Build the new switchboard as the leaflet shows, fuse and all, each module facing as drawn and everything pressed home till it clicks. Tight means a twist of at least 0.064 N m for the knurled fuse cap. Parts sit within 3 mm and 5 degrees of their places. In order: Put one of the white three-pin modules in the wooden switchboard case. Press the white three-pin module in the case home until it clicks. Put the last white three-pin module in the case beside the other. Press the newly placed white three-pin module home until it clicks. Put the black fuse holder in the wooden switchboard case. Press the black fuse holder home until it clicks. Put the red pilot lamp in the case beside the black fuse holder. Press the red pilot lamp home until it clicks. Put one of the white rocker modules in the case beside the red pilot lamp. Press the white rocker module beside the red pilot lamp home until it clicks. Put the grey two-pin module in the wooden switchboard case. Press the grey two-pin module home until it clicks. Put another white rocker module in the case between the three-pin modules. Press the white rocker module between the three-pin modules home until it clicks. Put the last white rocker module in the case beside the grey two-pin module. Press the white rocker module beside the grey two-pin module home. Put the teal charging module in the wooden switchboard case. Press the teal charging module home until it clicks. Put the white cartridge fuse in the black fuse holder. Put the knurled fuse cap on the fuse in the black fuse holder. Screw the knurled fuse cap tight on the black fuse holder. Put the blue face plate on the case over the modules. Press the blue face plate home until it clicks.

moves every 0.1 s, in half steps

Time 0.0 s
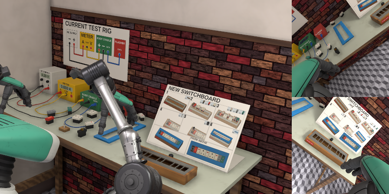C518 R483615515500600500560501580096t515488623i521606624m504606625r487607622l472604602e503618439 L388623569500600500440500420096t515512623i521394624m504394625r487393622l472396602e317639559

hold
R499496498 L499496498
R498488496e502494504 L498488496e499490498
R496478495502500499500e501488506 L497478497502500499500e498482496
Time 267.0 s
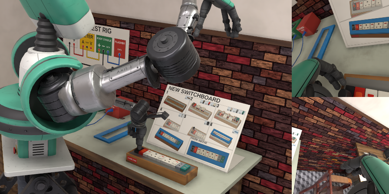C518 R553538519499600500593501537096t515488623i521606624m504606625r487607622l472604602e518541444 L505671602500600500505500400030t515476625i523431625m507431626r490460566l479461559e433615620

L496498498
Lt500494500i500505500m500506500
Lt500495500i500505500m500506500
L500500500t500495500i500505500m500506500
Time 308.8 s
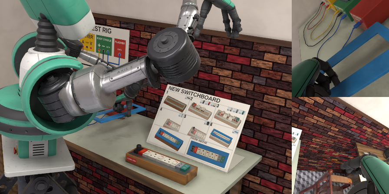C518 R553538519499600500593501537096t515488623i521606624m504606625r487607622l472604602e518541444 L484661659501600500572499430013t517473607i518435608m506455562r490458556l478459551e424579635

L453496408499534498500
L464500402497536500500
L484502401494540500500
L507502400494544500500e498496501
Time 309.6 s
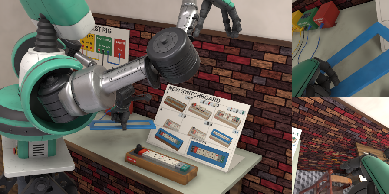C518 R553538519499600500593501537096t515488623i521606624m504606625r487607622l472604602e518541444 L488661617501600495513495401013t517473607i518435608m506455562r490458556l478459551e422578635

L566498420496544498500
L563498420496544498500e568496481
L565498422496546498500
L565498422497546500500
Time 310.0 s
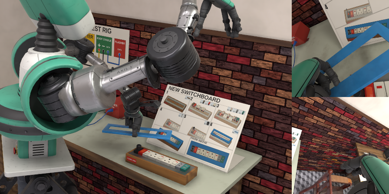C518 R553538519499600500593501537096t515488623i521606624m504606625r487607622l472604602e518541444 L503661600499600492480492402013t517473607i518435608m506455562r490458556l478459551e436578632

L565500419496544501500
L566500420494544500500e561500469
L563502423496544501500e560500465
L560506425497542500500e555504463
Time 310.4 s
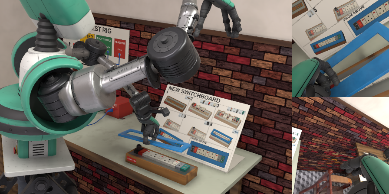C518 R553538519499600500593501537096t515488623i521606624m504606625r487607622l472604602e518541444 L517662583494599490450489414013t517473607i518435608m506455562r490458556l478459551e450579625

L543518448497530500500e539508472
L519528476
L505524496499502498500
hold
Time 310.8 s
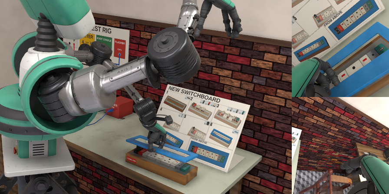C518 R553538519499600500593501537096t515488623i521606624m504606625r487607622l472604602e518541444 L522666578493599490441488420013t517473607i518435608m506455562r490458556l478459551e456581621

hold
hold
L502506499503498500500
L504514499504496502500
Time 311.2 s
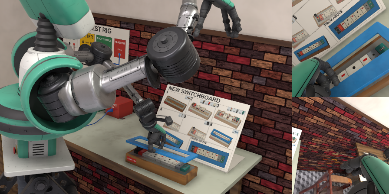C518 R553538519499600500593501537096t515488623i521606624m504606625r487607622l472604602e518541444 L522668578494599491442489419013t517473607i518435608m506455562r490458556l478459551e456581621

L503516500
L501516502
L498516501
L500518500
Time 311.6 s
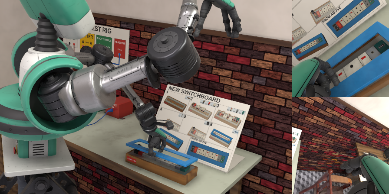C518 R553538519499600500593501537096t515488623i521606624m504606625r487607622l472604602e518541444 L522671578493599491443489419013t517473607i518435608m506455562r490458556l478459551e458584619

L500518500
L500520500
L500518500
L500514500
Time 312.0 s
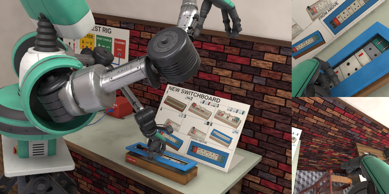C518 R553538519499600500593501537096t515488623i521606624m504606625r487607622l472604602e518541444 L522676578493599491443489419013t517473607i518435608m506455562r490458556l478459551e458586619

L500506500
hold
hold
L502498499498498501500
L503498497497498503500
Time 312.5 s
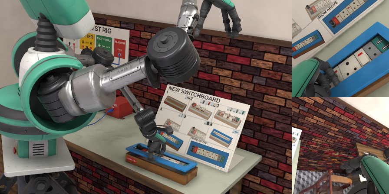C518 R553538519499600500593501537096t515488623i521606624m504606625r487607622l472604602e518541444 L522676578493599491443489419013t517473607i518435608m506455562r490458556l478459551e458587618

L503500497497500503500
L504500499497500503500
L503500500495500504500
L500500500495500504500
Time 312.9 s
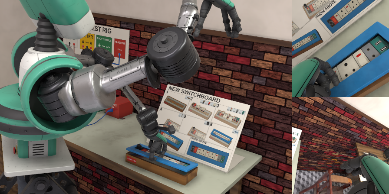C518 R553538519499600500593501537096t515488623i521606624m504606625r487607622l472604602e518541444 L523676578491599488444485419013t517473607i518435608m506455562r490458556l478459551e459587618

L500502500495500504500
L500502500495500504500e501494502
hold
hold
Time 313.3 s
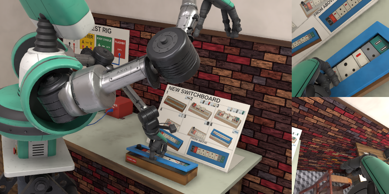C518 R553538519499600500593501537096t515488623i521606624m504606625r487607622l472604602e518541444 L523676578489598485444481419013t517473607i518435607m506455562r490458556l478459551e459586619

hold
hold
L500498500
hold
L500500500
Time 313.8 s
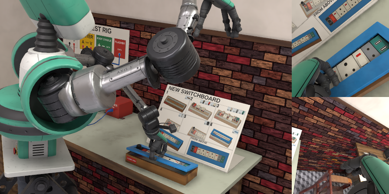C518 R553538519499600500593501537096t515488623i521606624m504606625r487607622l472604602e518541444 L523676578488598485444481419013t517473607i518435608m506455562r490458556l478459551e459586619

hold
L500498500
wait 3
Li502509497r500499500
L500500500t500496498i501505499
L500502500t500501500i500501500r500501500
Li499499500r500501500
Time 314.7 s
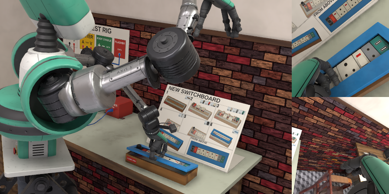C518 R553538519499600500593501537096t515488623i521606624m504606625r487607622l472604602e518541444 L523676578489598485444481419013t517473607i518435608m506455562r490457556l478459551e459586619

L498504501t500502500i500498500
Lt500502500i500497500
L498502501t499503500i499496500
Lt498508499i498490500m500501505r500502502l501502502
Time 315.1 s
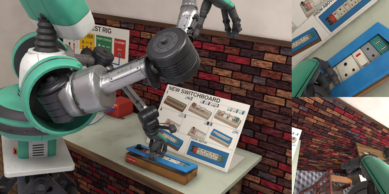C518 R553538519499600500593501537096t515488623i521606624m504606625r487607622l472604602e518541444 L523676578489598485444481419017t517477607i518434607m506455562r490458556l478459551e459586619

Lt499506499i498489500m500502507r500501506l501502505
Lt500502500i498489501m500502507r500501505l501502505
Lt501499500i499492501m500500506
Li499494502m500499505r500500502l500500502
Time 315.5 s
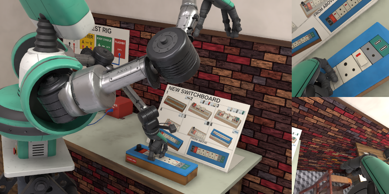C518 R553538519499600500593501537096t515488623i521606624m504606625r487607622l472604602e518541444 L523676578489598485444481419025t516481607i516424606m506457571r490460561l479461556e459586619

Lr500500502l500500502
L501498502r500500502
L500494503i499497502r500500502l500500502
L498490501r500500502
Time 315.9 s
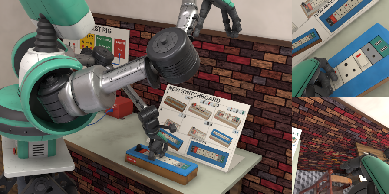C518 R553538519499600500593501537096t515488623i521606624m504606625r487607622l472604602e518541444 L523675578489598485444481419027t517481607i516421608m506456574r490460564l478461558e458585619

L500484500i500501501r500500502
L499484498i501504500r500500502
L499490498i501504499
hold
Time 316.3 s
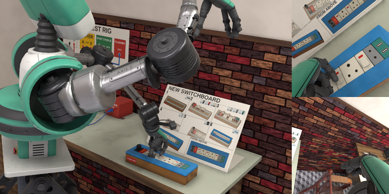C518 R553538519499600500593501537096t515488623i521606624m504606625r487607622l472604602e518541444 L523673578488598485444481419025t517481607i516424608m506456574r490460566l478461559e458584619

Li500502499
Lt500501500i500499500
L503492503505502496500t499507505i499494505
L504480505514504488500t499511510i499492509
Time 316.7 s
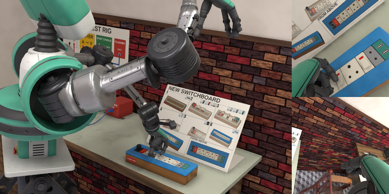C518 R553538519499600500593501537096t515488623i521606624m504606625r487607622l472604602e518541444 L523671578490599488443484419031t516484610i516421611m506456574r490460566l478461559e458584619

L510478512518502484500t499509509i499494508
L518488521515500487500t499505505i499496505
L521502527511500491500t499501502
L519512526508500494500
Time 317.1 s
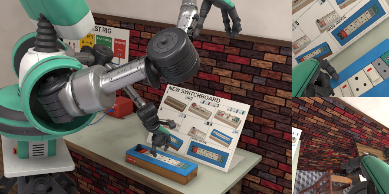C518 R553538519499600500593501537096t515488623i521606624m504606625r487607622l472604602e518541444 L527669583498600497442497419041t515492617i515415618m506456574r490460566l478461559e458583619

L511516517505500496500e506502495
L505516506
L501510502
hold
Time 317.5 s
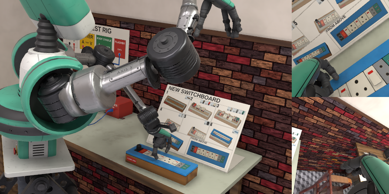C518 R553538519499600500593501537096t515488623i521606624m504606625r487607622l472604602e518541444 L528673585500600499442499419040t515491617i515415618m506456574r490460566l478461559e459584618

hold
L500500500
hold
L500502500
L500506500
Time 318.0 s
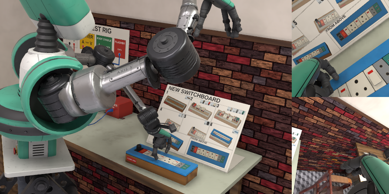C518 R553538519499600500593501537096t515488623i521606624m504606625r487607622l472604602e518541444 L528673585500600499442500419040t515491617i515415618m506456574r490460566l478461559e459584618

L500510500
L500510500
L499510498
L497512500
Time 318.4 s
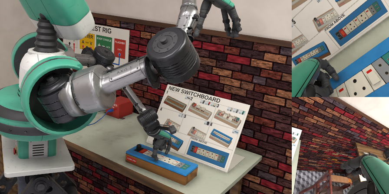C518 R553538519500600500593500537096t515488623i521606624m504606625r487607622l472604602e518541444 L529675585500600500442500418040t514491617i514415618m506456574r490460566l478461559e460585618

L500500500i501499500
Lt501500500
L500500500
hold
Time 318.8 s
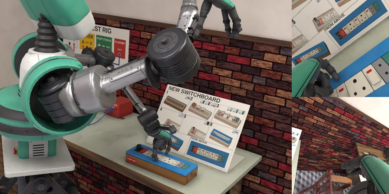C518 R553538519499600500593501537096t515488623i521606624m504606625r487607622l472604602e518541444 L529674585500600500442500419041t515491617i515415618m506456574r490460566l478461559e459585618

hold
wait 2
L500504500
L500510500i500501501
L499514498
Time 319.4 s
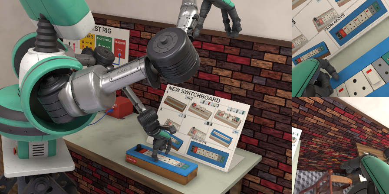C518 R553538519499600500593501537096t515488623i521606624m504606625r487607622l472604602e518541444 L529675585500600500442500418041t515491617i515415618m506456574r490460566l478461559e459586618

L497518500
L498522501
L498526501
L501502502
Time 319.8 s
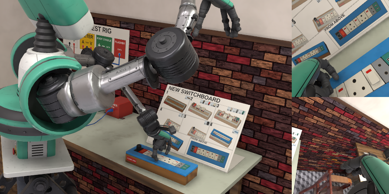C518 R552538518500600500593500537096t515488623i521606624m504606625r487607622l472604602e518541444 L529675585501600500442500418041t514492617i515415618m506456574r490460566l478461559e460586618

Lt501500500
L501502502500500500500
Li500499500
hold
